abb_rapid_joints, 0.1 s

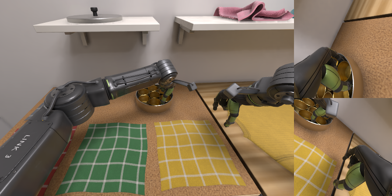R joints 72 74 -47 132 -107 91 -128, 403 -289 902, 1 0 -100, 100 0 1, 42, tips 15 7 124, 15 86 126, 6 44 74, -10 40 66, -22 40 59. L joints 93 -4 -86 64 61 -70 38, 585 -126 844, 9 14 -99, -86 51 -1, 39, tips 15 -9 124, 15 -84 125, 6 -43 68, -10 -41 60, -21 -40 54. Torso joints 241. Base. Head -3 38. Camera 108 -7 1223, 79 -4 -62, -5 -100 0
T_ROB_R: MoveAbsJ [72.1,74.4,-46.7,131.8,-106.9,90.6,-127.9], vmax, fine, tool0;
T_ROB_R: g_MoveTo 42.3;
T_ROB_R: Set_thumb [14.9,7.5,124.1];
T_ROB_R: Set_index [15.2,86.0,125.6];
T_ROB_R: Set_middle [6.4,43.6,74.0];
T_ROB_R: Set_ring [-9.9,40.1,65.9];
T_ROB_R: Set_little [-21.6,39.5,59.2];
T_ROB_L: MoveAbsJ [92.9,-4.1,-86.4,63.6,60.6,-69.9,38.2], vmax, fine, tool0;
T_ROB_L: g_MoveTo 39.1;
T_ROB_L: Set_thumb [14.9,-9.4,124.2];
T_ROB_L: Set_index [14.8,-84.2,125.2];
T_ROB_L: Set_middle [6.4,-42.9,67.6];
T_ROB_L: Set_ring [-10.2,-40.8,59.8];
T_ROB_L: Set_little [-21.5,-39.8,53.6];
Set_torso [241.2];
Set_base [0.0,0.0,0.0];
Set_head [-3.0,38.0];

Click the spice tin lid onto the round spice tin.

T_ROB_R: g_MoveTo 42.2;
T_ROB_R: Set_thumb [14.9,6.8,124.2];
T_ROB_R: Set_index [14.4,86.6,125.5];
T_ROB_R: Set_middle [6.4,43.6,74.1];
T_ROB_R: Set_ring [-9.9,40.0,65.8];
T_ROB_R: Set_little [-21.4,39.5,59.3];
T_ROB_L: g_MoveTo 39.2;
T_ROB_L: Set_thumb [14.8,-9.4,124.2];
T_ROB_L: Set_index [14.8,-83.5,125.2];
T_ROB_L: Set_middle [6.4,-43.5,73.2];
T_ROB_L: Set_ring [-10.2,-39.9,64.2];
T_ROB_L: Set_little [-21.3,-39.7,56.8];
Set_base [-0.2,0.2,0.0];
